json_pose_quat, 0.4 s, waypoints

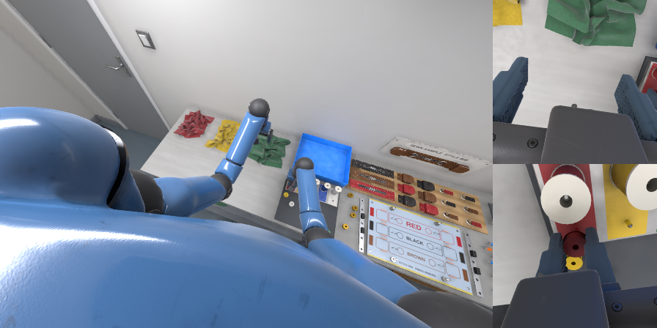R 499 -92 879, 0 -1 -100, 0 -100 1, 23. L 587 148 1086, 20 0 -98, 0 -100 0, 94. Base. Camera 90 23 1752, 44 17 -88, 36 -93 0
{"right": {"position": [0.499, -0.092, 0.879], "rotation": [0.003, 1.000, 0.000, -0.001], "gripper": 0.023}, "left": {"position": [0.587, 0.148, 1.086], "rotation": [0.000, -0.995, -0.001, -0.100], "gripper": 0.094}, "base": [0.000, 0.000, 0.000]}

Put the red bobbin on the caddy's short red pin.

{"right": {"position": [0.499, -0.095, 0.868], "rotation": [0.004, 1.000, 0.000, -0.001], "gripper": 0.010}}
